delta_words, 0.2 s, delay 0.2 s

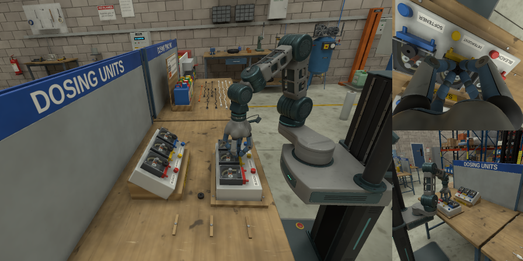R 151 485 708, 0 100 0, -42 0 -91, 18, tips 0 -18 156, 19 0 157, 0 19 157, -18 0 157. Base. Camera 612, -2 46 89, 100 5 0

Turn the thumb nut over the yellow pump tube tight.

R up 1 near 1 cw 51 close 15t500517491i474500485m500474485r524500486 B500500500
